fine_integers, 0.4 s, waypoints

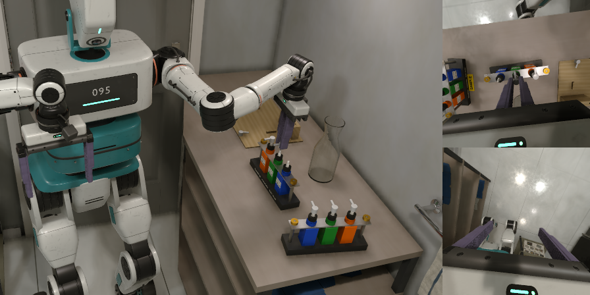R 333 -168 257, 0 0 -100, 0 -100 0, 128. L 297 514 169, -1 -3 -100, -99 15 0, 16. Base. Camera 1310 -381 1088, -67 45 -58, 49 87 10
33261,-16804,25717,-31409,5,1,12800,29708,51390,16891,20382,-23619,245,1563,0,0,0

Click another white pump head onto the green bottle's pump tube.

33189,-16908,25743,-31410,5,0,12800,29685,51445,14403,20381,-23608,293,608,-24,-5,-6
